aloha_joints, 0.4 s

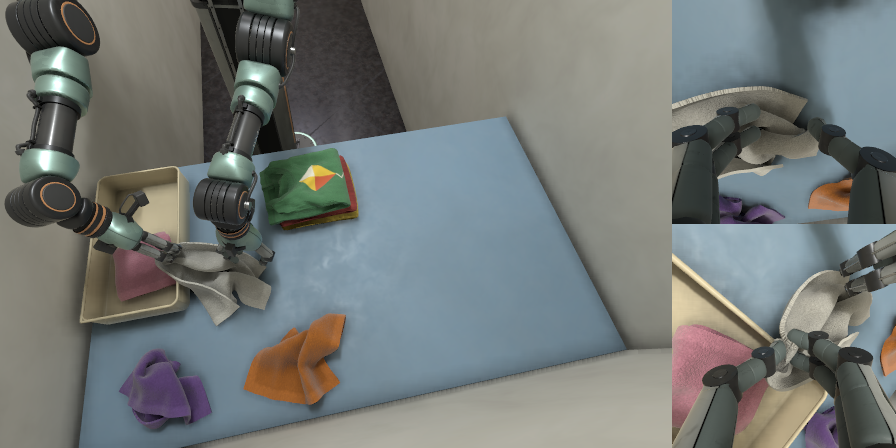R joints 45 -12 38 14 -81 -56, 616 -20 106, -1 39 -92, 47 82 34, 0, tips 0 -5 145, 12 11 146, -12 12 146. L joints 35 -9 52 -5 -81 -95, 613 145 67, 10 -5 -99, 18 98 -3, 44, tips 0 31 146, 12 -30 147, -12 -30 147. Torso joints 801. Base. Camera 819 357 760, -40 -3 -92, -6 100 0
[0.605, -0.152, 0.913, -0.086, -1.420, -1.657, 0.35, 0.000, 0.031, 0.146, 0.012, -0.030, 0.147, -0.012, -0.030, 0.147, 0.778, -0.218, 0.669, 0.243, -1.413, -0.969, 0.00, 0.000, -0.005, 0.145, 0.012, 0.011, 0.146, -0.012, 0.012, 0.146, 0.801, 0.000, 0.000, 0.000]

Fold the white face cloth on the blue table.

[0.632, -0.151, 0.779, -0.088, -1.323, -1.628, 0.35, 0.000, 0.031, 0.146, 0.012, -0.030, 0.148, -0.012, -0.030, 0.147, 0.778, -0.218, 0.669, 0.243, -1.413, -0.969, 0.00, 0.000, 0.023, 0.127, 0.012, -0.012, 0.135, -0.012, -0.010, 0.136, 0.801, 0.000, 0.000, 0.000]
